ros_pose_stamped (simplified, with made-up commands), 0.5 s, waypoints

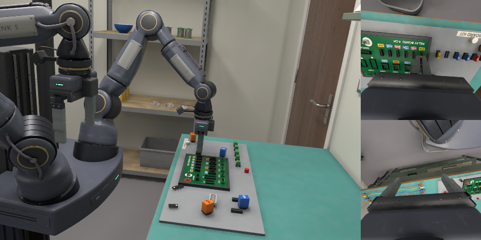R 219 -261 282, 0 0 -100, 0 100 0, 110. L 424 274 58, 0 0 -100, -10 99 0, 4. Base. Camera 570 -862 526, -19 93 -30, 97 22 7
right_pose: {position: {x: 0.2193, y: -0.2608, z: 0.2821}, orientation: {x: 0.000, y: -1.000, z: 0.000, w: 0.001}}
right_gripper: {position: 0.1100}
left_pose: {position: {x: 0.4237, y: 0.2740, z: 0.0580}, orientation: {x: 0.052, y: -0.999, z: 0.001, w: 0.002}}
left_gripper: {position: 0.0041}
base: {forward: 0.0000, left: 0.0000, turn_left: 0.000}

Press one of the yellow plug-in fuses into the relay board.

right_pose: {position: {x: 0.2192, y: -0.2606, z: 0.2822}, orientation: {x: 0.000, y: -1.000, z: 0.000, w: 0.000}}
left_pose: {position: {x: 0.4242, y: 0.2759, z: 0.0517}, orientation: {x: 0.052, y: -0.999, z: 0.002, w: 0.000}}
left_gripper: {position: 0.0000}
base: {forward: -0.0001, left: 0.0000, turn_left: 0.000}
